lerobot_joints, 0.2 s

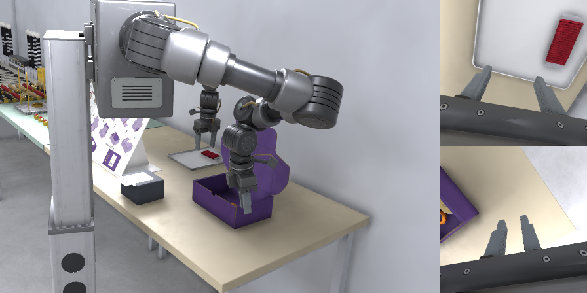R joints 75 17 -117 124 -72 -39 19, 357 -138 142, 18 4 -98, -6 -100 -5, 24. L joints 76 60 -120 83 -49 -4 47, 424 541 88, -3 5 -100, 91 40 -1, 70. Torso joints 917. Base. Camera -88 -1226 716, 29 90 -32, 95 -29 6
{"right_j1.pos": 75.3, "right_j2.pos": 17.2, "right_j3.pos": -117.0, "right_j4.pos": 124.2, "right_j5.pos": -71.7, "right_j6.pos": -39.4, "right_j7.pos": 19.3, "right_grip.pos": 21, "left_j1.pos": 75.5, "left_j2.pos": 60.4, "left_j3.pos": -120.4, "left_j4.pos": 82.6, "left_j5.pos": -49.0, "left_j6.pos": -3.9, "left_j7.pos": 47.4, "left_grip.pos": 64, "t1.pos": 916.8, "forward.pos": 0.0, "left.pos": 0.0, "turn_left.pos": 0.0}

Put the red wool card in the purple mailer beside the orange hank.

{"right_j1.pos": 75.4, "right_j2.pos": 17.2, "right_j3.pos": -116.9, "right_j4.pos": 124.2, "right_j5.pos": -71.7, "right_j6.pos": -39.3, "right_j7.pos": 19.3, "right_grip.pos": 21, "left_j1.pos": 75.5, "left_j2.pos": 55.0, "left_j3.pos": -123.1, "left_j4.pos": 63.8, "left_j5.pos": -47.6, "left_j6.pos": 7.7, "left_j7.pos": 39.7, "left_grip.pos": 64, "t1.pos": 916.5, "forward.pos": 0.0, "left.pos": 0.0, "turn_left.pos": 0.0}
